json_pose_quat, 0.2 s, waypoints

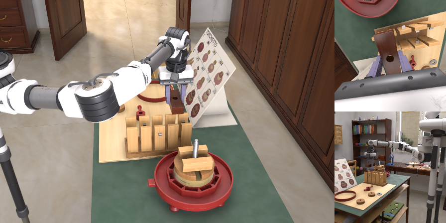R 771 130 209, 1 1 -100, -99 -11 -1, 40. Base. Camera 679 -900 858, 5 83 -56, 100 -5 2
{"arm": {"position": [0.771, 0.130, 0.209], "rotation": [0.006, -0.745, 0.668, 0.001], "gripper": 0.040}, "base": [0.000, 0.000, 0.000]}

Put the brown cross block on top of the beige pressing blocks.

{"arm": {"position": [0.784, 0.077, 0.224], "rotation": [0.007, -0.744, 0.668, -0.004], "gripper": 0.000}}
